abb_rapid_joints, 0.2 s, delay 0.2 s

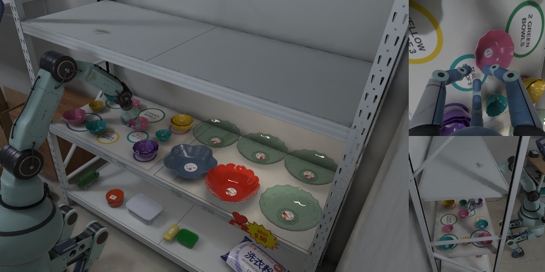R joints 6 18 103 23 28 16, 574 -13 74, 35 13 -93, 74 -65 18, 24, tips 0 -20 147, 17 10 147, -17 10 146. Torso joints 23. Base. Camera -516 -1087 1070, 70 42 -58, 53 -85 4
MoveAbsJ [5.5,17.8,102.7,23.2,27.7,15.7], vmax, fine, tool0;
g_MoveTo 23.9;
Set_thumb [0.0,-20.0,146.8];
Set_index [17.3,10.1,147.1];
Set_middle [-17.1,10.0,146.4];
Set_torso [23.0];
Set_base [0.0,0.0,0.0];

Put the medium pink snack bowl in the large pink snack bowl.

MoveAbsJ [4.8,21.4,101.2,24.5,25.6,14.3], vmax, fine, tool0;
g_MoveTo 13.0;
Set_thumb [0.0,-14.0,146.8];
Set_index [12.3,7.1,146.1];
Set_middle [-13.1,8.0,146.4];
Set_base [-0.1,0.1,0.0];
